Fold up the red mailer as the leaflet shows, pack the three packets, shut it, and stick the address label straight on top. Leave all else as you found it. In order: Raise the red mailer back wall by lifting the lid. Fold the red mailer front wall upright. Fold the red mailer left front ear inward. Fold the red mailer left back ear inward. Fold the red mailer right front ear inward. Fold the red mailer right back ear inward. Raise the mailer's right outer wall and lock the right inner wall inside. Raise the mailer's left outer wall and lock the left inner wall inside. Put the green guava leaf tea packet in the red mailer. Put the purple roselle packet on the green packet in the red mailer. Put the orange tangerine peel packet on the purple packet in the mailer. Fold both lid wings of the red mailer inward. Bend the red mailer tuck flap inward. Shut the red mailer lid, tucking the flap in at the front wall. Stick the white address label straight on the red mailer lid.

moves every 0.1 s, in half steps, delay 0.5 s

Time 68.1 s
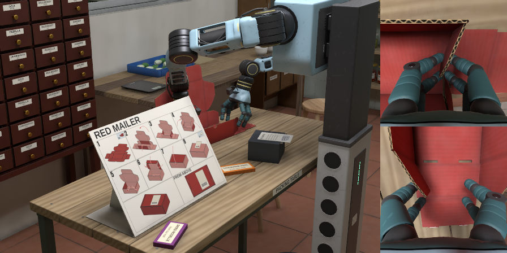C519 R537676770470594481432493573074t518454631i519544631m481544631r481456631e624609796 L492680726511599487427500432000t519509631i519494630m481494630r481508630e490581672

R518502510500502502500
R552502549505502495500t500498500
R577502577510502490500
R584502589511500488500t500497500
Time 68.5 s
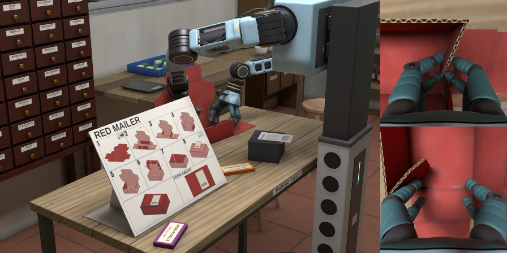C519 R527676761465591476431493572072t518456631i519544631m481544631r481456631e618612793 L492680726511599487427500432000t519509631i519494630m481494630r481508630e490581672

R584502591511500488500t500499500
R576500587511500488500
R556500577510502490500
R530500564508502492500
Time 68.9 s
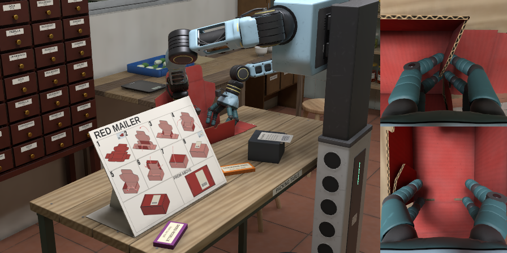C519 R526676759462588472432493573072t519456631i519544631m481544631r481456631e620613792 L492680726512598487427500432000t519509631i519494630m481494630r481508630e490581672

R495502556e489488512
R467504554
R451504544
R448504529
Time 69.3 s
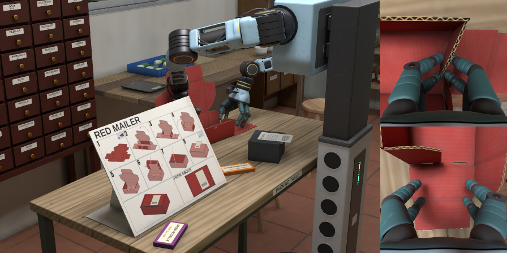C519 R540676773467592478432493573074t519454631i519544631m481544631r481456631e631607797 L492680726512598487427500432000t519509631i519494631m481494630r481508630e490581672

R450502503
R455502479
R470500462
R490498453
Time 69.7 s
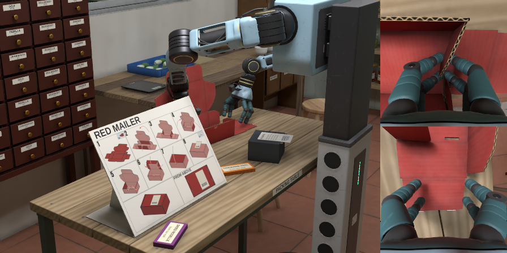C519 R541677784470593481432493573074t519454631i519544631m481544631r481456631e630604800 L492680726512599487427500432000t519509631i519494631m481494630r481508630e490581672

R513496445
R526496438
R521498435
R505500431
